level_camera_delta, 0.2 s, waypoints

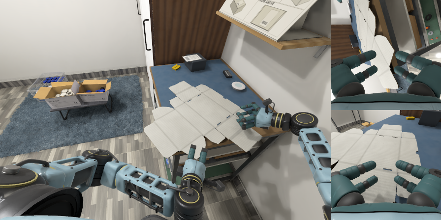R 333 484 429, -69 41 60, 66 0 75, 34, tips 19 -25 110, 19 25 111, -19 25 111, -19 -25 111. L 112 503 225, 27 56 78, -19 83 -53, 34, tips 19 25 110, 19 -25 111, -19 -25 111, -19 25 111. Base. Head 20 47. Camera 550, 0 73 68, 100 0 0

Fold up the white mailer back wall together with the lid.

R500501501500500500502t500497500i500502499m500502499r500498499 L500501502500500500502t500502500i500499499m500499499r500501499 B500500500
